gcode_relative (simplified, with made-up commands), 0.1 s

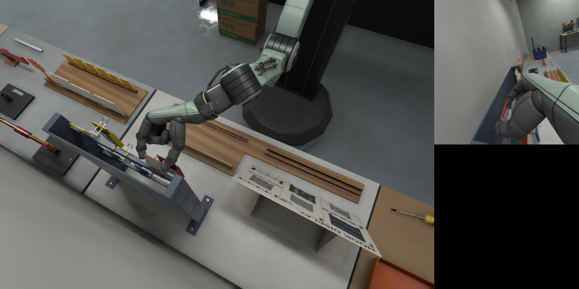R 891 -66 427, 83 3 -56, 5 -100 1, 28, tips 20 23 149, 19 86 150, 8 54 76, -14 52 67. Base. Camera 972 217 997, -30 -28 -91, -53 85 -8

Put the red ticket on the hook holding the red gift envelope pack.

G91 G1 X0.3 Y0.2 Z-0.7 A0.0 B0.0 C0.0 S13.4
